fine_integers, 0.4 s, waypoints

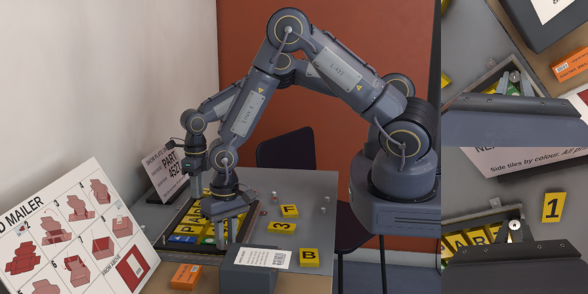R 629 -57 843, 0 0 -100, -14 -99 0, 24. L 469 253 843, 0 0 -100, 66 75 0, 23. Base. Camera 202 1341 1413, 23 -93 -28, -97 -23 -4
62932,-5693,84291,-31342,2155,51,2391,46915,25301,84327,11121,29357,45,2335,0,0,0

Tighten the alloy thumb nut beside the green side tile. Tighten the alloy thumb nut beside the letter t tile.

62953,-5563,84208,-30628,7009,80,19,46900,25318,84261,15551,27280,59,35,-15,2,3
